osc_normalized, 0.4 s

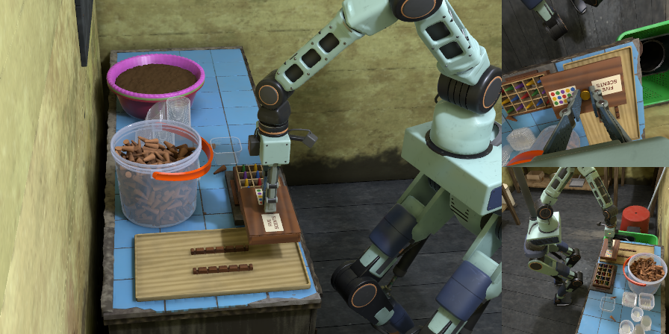R 434 -148 131, 1 0 -100, 36 93 0, 21. Base. Camera 1174 1014 1109, -43 -72 -54, -87 49 3

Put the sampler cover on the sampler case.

[-0.257, -0.515, -0.004, 0.006, -0.003, 0.003, 0.99, 0.000, 0.000, 0.000]
